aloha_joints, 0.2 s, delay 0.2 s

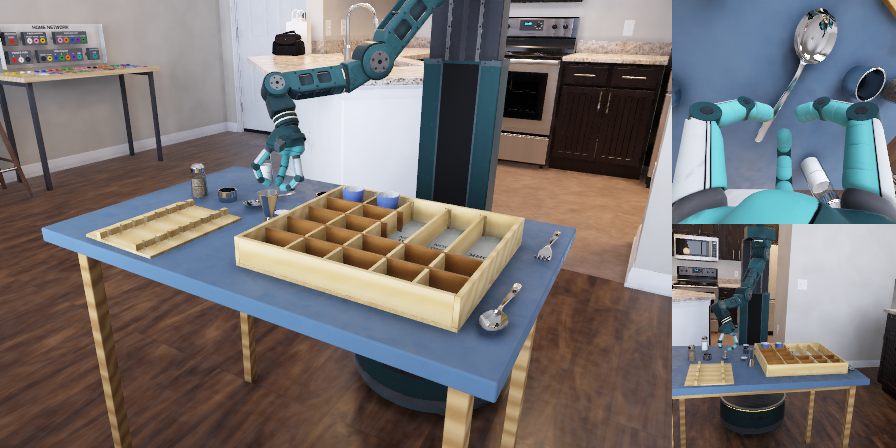R joints 41 33 51 31 -94 51, 491 -280 28, 19 -18 -97, -13 -98 16, 28, tips 0 -22 137, 19 11 136, -19 11 137. Torso joints 695. Base. Camera 1506 458 415, -81 -45 -36, -49 87 1
[0.709, 0.577, 0.895, 0.549, -1.638, 0.891, 0.19, 0.000, -0.022, 0.137, 0.019, 0.011, 0.136, -0.019, 0.011, 0.137, 0.695, 0.000, 0.000, 0.000]

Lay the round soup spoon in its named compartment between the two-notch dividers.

[0.709, 0.606, 0.754, 0.547, -1.541, 0.831, 0.19, 0.000, -0.022, 0.137, 0.019, 0.011, 0.136, -0.019, 0.011, 0.137, 0.695, 0.000, 0.000, 0.000]
